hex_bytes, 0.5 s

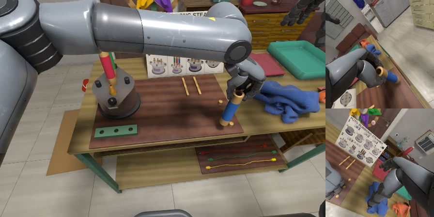R 352 165 391, 0 100 0, -6 0 100, 96, tips 17 -13 122, 29 106 123, 6 107 125, -18 107 121. L 228 326 320, -1 100 1, -100 -1 -6, 24, tips 17 -25 123, 25 -66 124, 6 -65 125, -14 -60 121. Camera 1327, 0 77 64, 100 0 0

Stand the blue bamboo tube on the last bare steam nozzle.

8028018008008007FF00080080080080080080080080080080080080067BD786468008007FFEA28037D77FF8008198008008167FE800800800
